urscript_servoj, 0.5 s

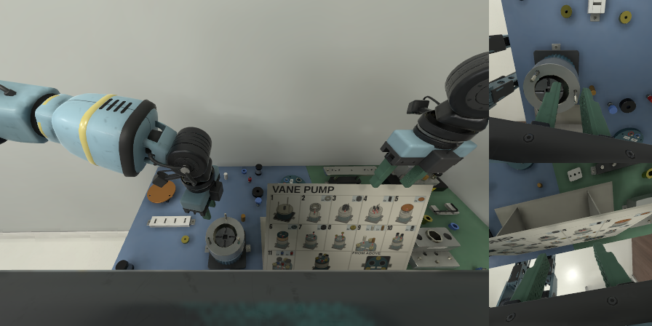R joints 109 71 -86 125 102 -100 55, 333 -324 319, 0 0 -100, 1 -100 0, 59. L joints 114 28 -114 122 -86 69 -12, 332 96 198, 0 -1 -100, 98 -21 0, 26. Torso joints 516. Base. Head 0 46. Camera 94 0 622, 70 0 -72, 0 -100 0
servoj([1.9052, 1.2380, -1.4951, 2.1895, 1.7821, -1.7461, 0.9678]) # right
rq_move(117) # right
servoj([1.9906, 0.4960, -1.9834, 2.1336, -1.4991, 1.1978, -0.2130]) # left
rq_move(194) # left
set_torso([0.516])
set_base([0.000, 0.000, 0.0000])
set_head([0.0000, 0.8003])

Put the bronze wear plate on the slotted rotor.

servoj([1.9481, 0.7242, -2.0936, 1.9752, -1.5393, 1.1592, -0.9283]) # left
rq_move(18) # left
set_base([0.000, 0.000, -0.0003])
